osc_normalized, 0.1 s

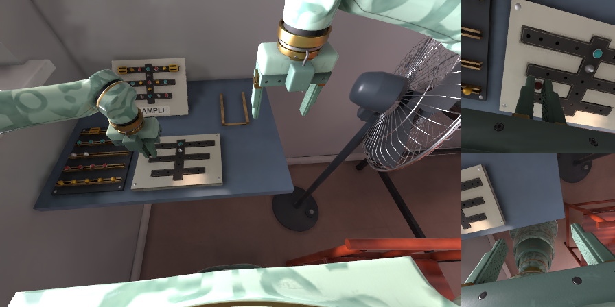R 421 -127 242, 0 0 -100, 0 -100 0, 90. L 467 205 54, 0 -1 -100, 0 -100 1, 11. Base. Camera 148 -5 505, 55 -4 -83, -8 -100 0

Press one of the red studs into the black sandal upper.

[0.000, 0.000, 0.000, 0.000, 0.000, 0.000, -0.63, 0.008, -0.122, -0.009, 0.000, 0.000, 0.000, 0.99, 0.000, 0.000, 0.000]
